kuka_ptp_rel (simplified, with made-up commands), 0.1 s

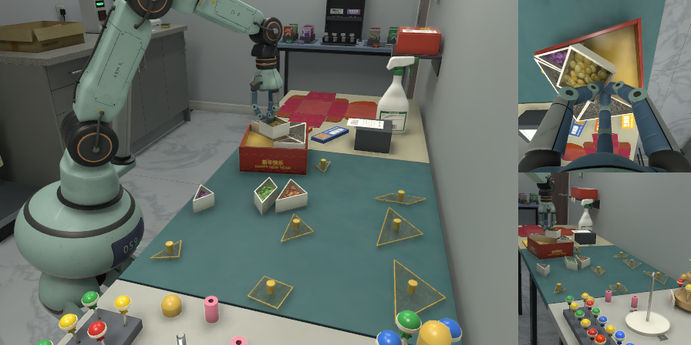R joints -49 14 93 -13 66 -91, 327 347 148, 4 -3 -100, -82 57 -6, 0, tips 0 -9 147, 6 4 146, -6 4 146. Torso joints 167. Base. Camera 653 -774 537, -27 86 -44, 95 30 0

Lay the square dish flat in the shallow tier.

PTP_REL {A1 -0.01, A2 -0.05, A3 0.20, A4 -0.02, A5 -0.15, A6 0.05}
GRIP(0.9)
